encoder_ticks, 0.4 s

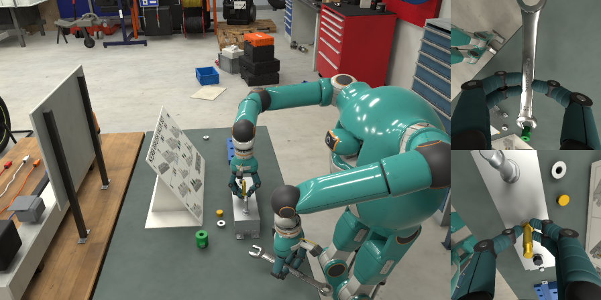R joints 93 30 -68 82 -93 94 -86, 483 3 81, 0 1 -100, 92 -39 0, 10, tips 0 -13 145, 12 14 146, -12 14 145. L joints 117 80 -120 90 -58 73 56, 461 375 103, -11 -9 -99, 79 59 -14, 12, tips 0 17 130, 12 -13 131, -12 -12 131. Torso joints 477. Base. Camera 732 1007 830, -16 -86 -49, -98 20 -4
3108,2385,1279,2976,988,3114,1064,10,0,-13,145,12,14,146,-12,14,145,3376,2953,680,3066,1392,2875,2687,12,0,17,130,12,-13,131,-12,-12,131,477,0,0,2048

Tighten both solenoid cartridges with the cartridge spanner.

3103,2380,1287,2968,984,3120,1629,0,0,-4,141,12,7,144,-12,9,144,3376,2953,680,3066,1392,2875,2687,0,0,4,122,12,2,121,-12,-1,125,478,0,0,2048
